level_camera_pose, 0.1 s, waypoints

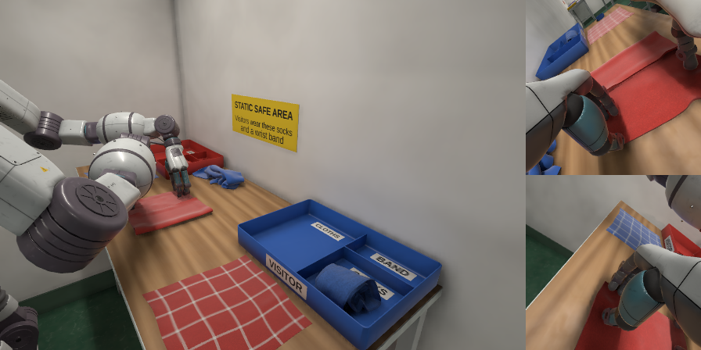R -471 454 910, -1 100 1, -58 -1 81, 36, tips 21 29 153, 30 86 155, 6 86 154. L -325 455 1015, 0 100 -1, -58 1 81, 36, tips 21 -29 153, 30 -86 155, 6 -86 154. Base. Camera 477, 0 36 93, 100 -1 0
R382614478499600501442499581036t500500500i500500500m500500500 L419614504500600499442501581036t500500500i500500500m500500500 B500500500

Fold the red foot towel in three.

R383614477499600500442499581027t500504500i500495500m500495500 L419615503499600500442499581028t500497500i500505500m500504500 B499500500
